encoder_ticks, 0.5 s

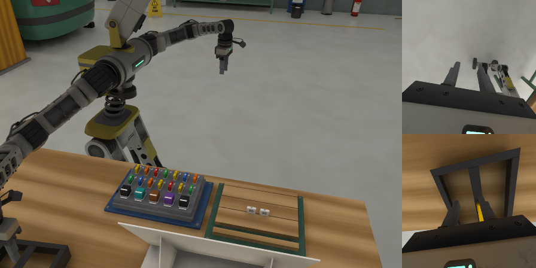R joints 132 111 -102 46 -119 98 14, 84 -776 80, 0 0 -100, 98 18 0, 44. L joints 92 69 -75 109 96 -106 34, 398 329 201, 0 0 -100, -11 -99 0, 41. Torso joints 427. Base. Camera 698 -1126 790, -23 81 -55, 96 28 1
3545,3316,884,2570,689,3168,2203,44,3100,2835,1190,3284,3143,847,2434,41,427,0,0,2048

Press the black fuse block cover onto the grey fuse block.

3550,3324,863,2604,672,3061,2237,44,3100,2835,1190,3284,3143,847,2434,41,427,0,0,2048
